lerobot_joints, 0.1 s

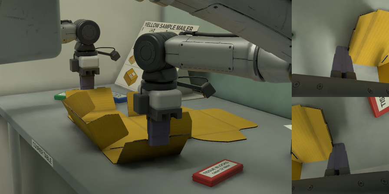R joints 63 31 -93 121 62 -89 115, 361 -74 65, 0 0 -100, -40 -92 1, 0. L joints 46 46 -47 80 60 -92 -2, 569 396 66, 1 0 -100, -40 -92 -1, 0. Torso joints 358. Base. Camera -244 -599 336, 72 66 -23, 68 -73 0
{"right_j1.pos": 63.3, "right_j2.pos": 30.6, "right_j3.pos": -92.5, "right_j4.pos": 121.0, "right_j5.pos": 62.2, "right_j6.pos": -88.5, "right_j7.pos": 114.8, "right_grip.pos": 0, "left_j1.pos": 46.4, "left_j2.pos": 46.4, "left_j3.pos": -47.2, "left_j4.pos": 79.6, "left_j5.pos": 60.3, "left_j6.pos": -91.7, "left_j7.pos": -2.1, "left_grip.pos": 0, "t1.pos": 358.4, "forward.pos": 0.0, "left.pos": 0.0, "turn_left.pos": 0.0}

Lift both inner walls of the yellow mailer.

{"right_j1.pos": 66.9, "right_j2.pos": 27.0, "right_j3.pos": -90.3, "right_j4.pos": 120.3, "right_j5.pos": 66.7, "right_j6.pos": -91.0, "right_j7.pos": 116.8, "right_grip.pos": 0, "left_j1.pos": 47.6, "left_j2.pos": 47.1, "left_j3.pos": -46.4, "left_j4.pos": 86.2, "left_j5.pos": 61.9, "left_j6.pos": -96.7, "left_j7.pos": 2.7, "left_grip.pos": 0, "t1.pos": 357.7, "forward.pos": 0.1, "left.pos": 0.0, "turn_left.pos": 0.0}
